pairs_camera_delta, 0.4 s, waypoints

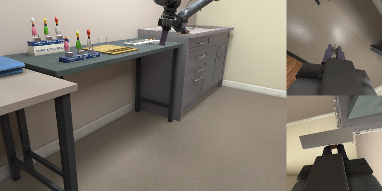R 336 -534 1888, 53 14 84, -81 -23 55, 22. L 101 -277 1198, -21 91 36, 7 -35 93, 18. Base. Camera 1099, 3 -94 -35

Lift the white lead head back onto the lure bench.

R: position x=-1 y=-2 z=-1 rotation rx=+0.4 ry=+0.0 rz=+0.1 grip=-22 | L: position x=+0 y=+0 z=+1 rotation rx=+0.1 ry=+0.3 rz=+0.1 grip=-18 | base forward=+33 left=-6 turn_left=+0.9
